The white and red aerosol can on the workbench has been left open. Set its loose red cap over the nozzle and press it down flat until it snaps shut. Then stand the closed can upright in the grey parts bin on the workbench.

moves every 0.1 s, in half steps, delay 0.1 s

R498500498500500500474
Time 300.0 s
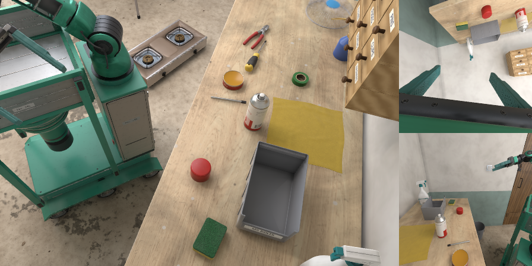C557 R424622349583536457553473580128e331618472

R508504501494498504500
R524514504487494513500
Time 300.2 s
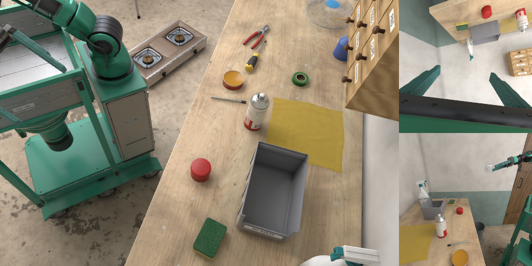C557 R424623349583536457553473580128e331618472

R547528511474488526500
R565538515461480537500
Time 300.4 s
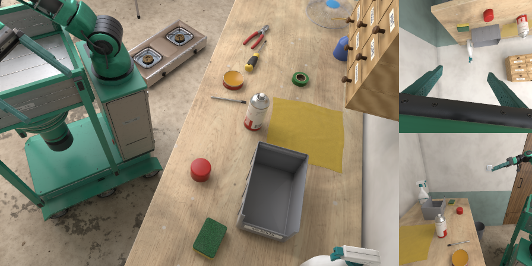C557 R428625350582538457552482583103e333616473

R580548520451472548500
R578552518450468552500e612418528
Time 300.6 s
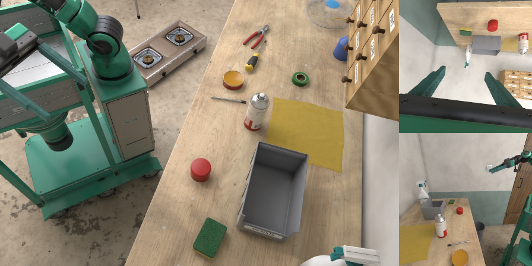C557 R437630352579544457546505589102e340610474

R580552518448462556500
R575550516448460556500
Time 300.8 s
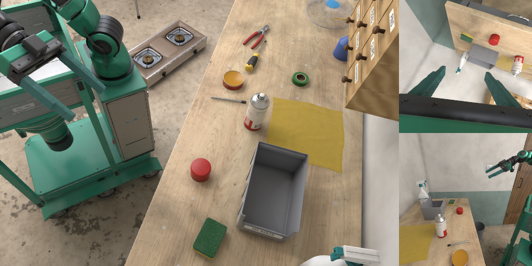C557 R446636354574552457530532590102e350602476

R573550517450456556500
R569550513454454554500
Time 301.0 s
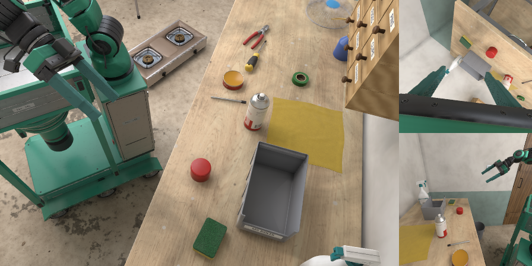C557 R455641357568559458506553585102e362595478

R569552513456450555500
R567552511458448555500
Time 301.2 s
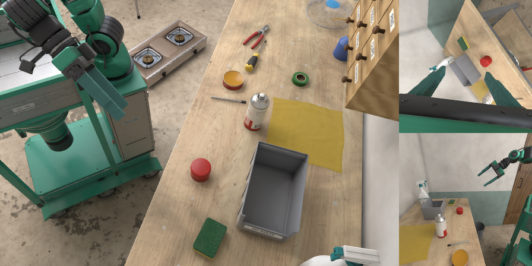C557 R462647358563566459479565573102e374590478

R567554509460444555500
R565554507464442553500
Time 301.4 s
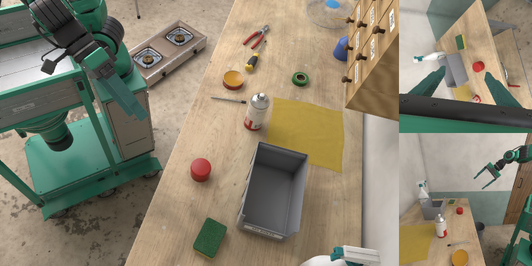C557 R470653360556573460451568555102e387586479

R565556507468440553500
R565560507470438552500
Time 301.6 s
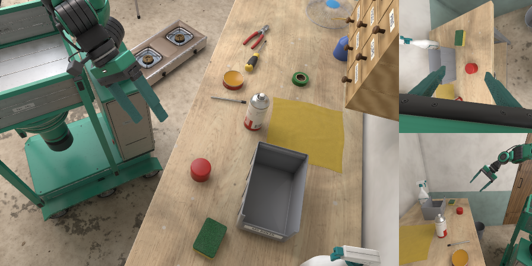C557 R477659361549578462428561532102e399584478

R563562505472436550500
R564566503474432550500
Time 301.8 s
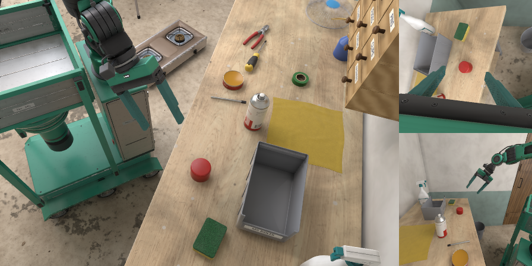C557 R484666362542583464412547507102e411583476

R566574501478432550500
R564582497483434547500
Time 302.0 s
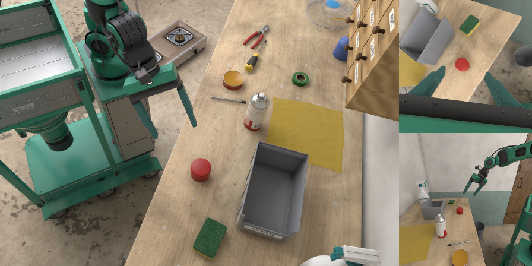C557 R492674362534588466406529479102e424584475

R560588492487440539500
R551588486490454529500
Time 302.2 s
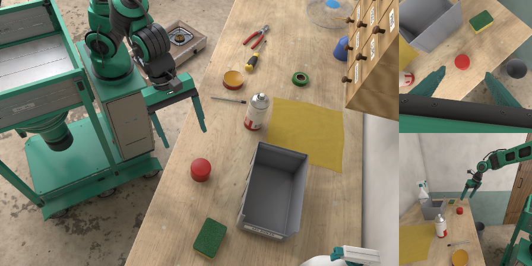C557 R499684362526591469411510455102e439587472

R533570486495476516500
R523556486498490506500
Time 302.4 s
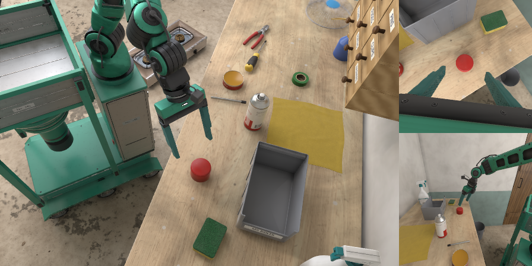C557 R504693361522593470418501442102e451591469

R507530489
R502512494
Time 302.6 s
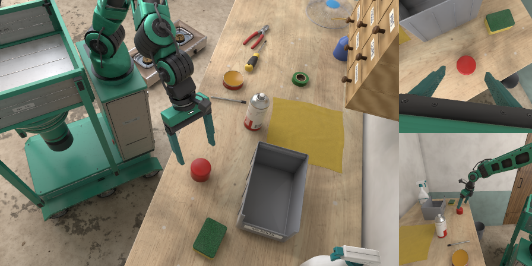C557 R506698359522593470420499440102e457594466

R500500498
hold
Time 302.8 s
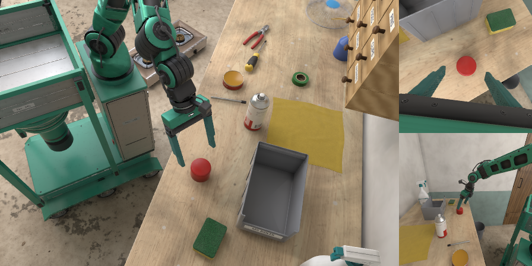C557 R506699359522593470420500440102e458594465

hold
hold
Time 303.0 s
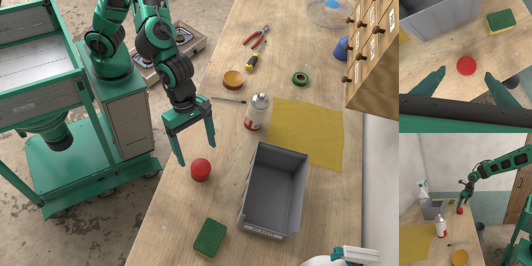C557 R506699359522593470420500441102e458594466

hold
R496498496
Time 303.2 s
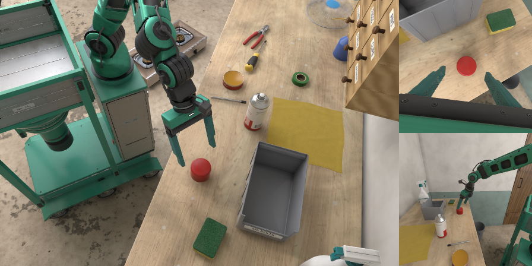C557 R506699359522593470420500441102e458594466

hold
hold
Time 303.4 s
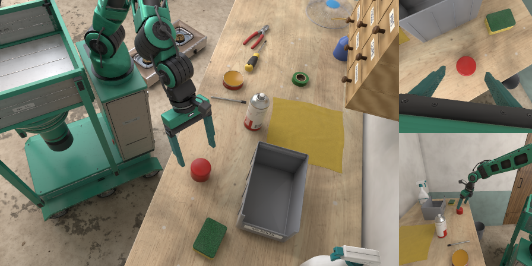C557 R506699359522593470420500441102e458594465

R498500498
R502512494
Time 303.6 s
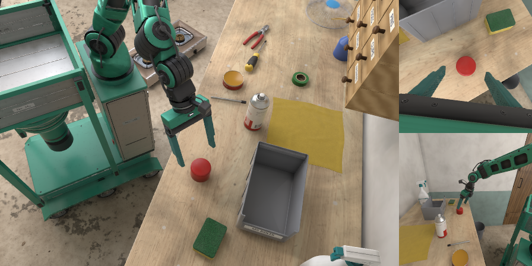C557 R506699359522593470420500441102e458594465

R505526488
R509544483
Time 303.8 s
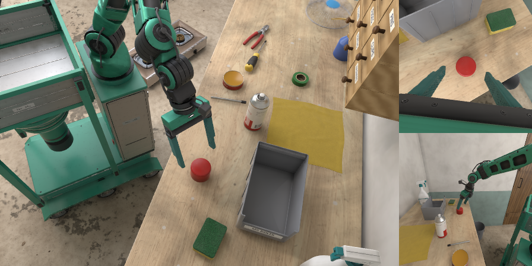C557 R507701358522593470420500441102e458594465

R510554479500500500491
R513554481
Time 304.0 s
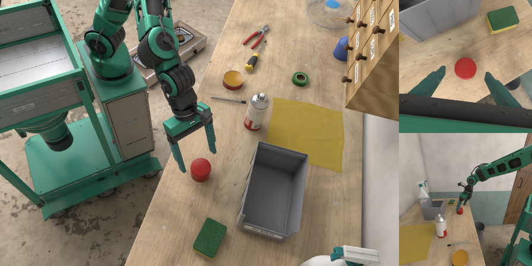C557 R508706356522593470419500441102e462596463

R509544483
R505534488500500500491
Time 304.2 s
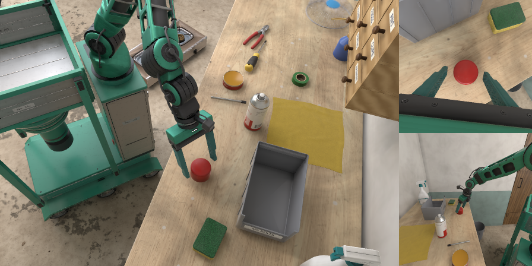C557 R509712354522593470420500441093e466599459

R505526490
R502514494500500498496
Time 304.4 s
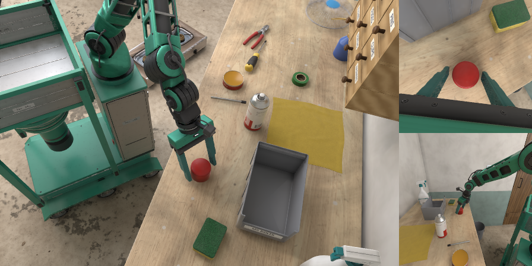C557 R510715353522593470420499441084e468601457

hold
hold
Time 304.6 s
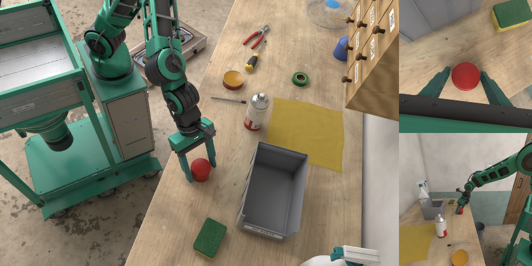C557 R510717353522593470420500441080e469602456

R498498500502500500491
hold
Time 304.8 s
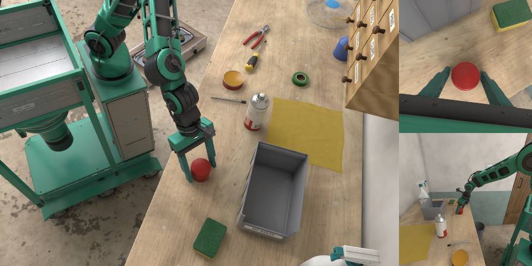C557 R510717353522593470420500441071e469602456

R498498498500500500491
hold
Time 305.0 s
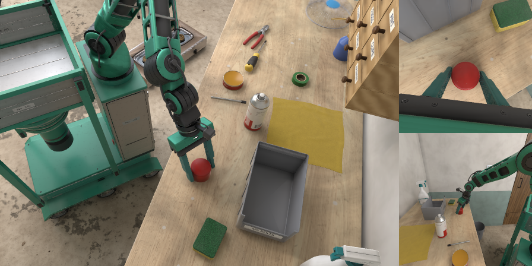C557 R510717353522593470420500441065e469602456

R500500498500500500491
hold
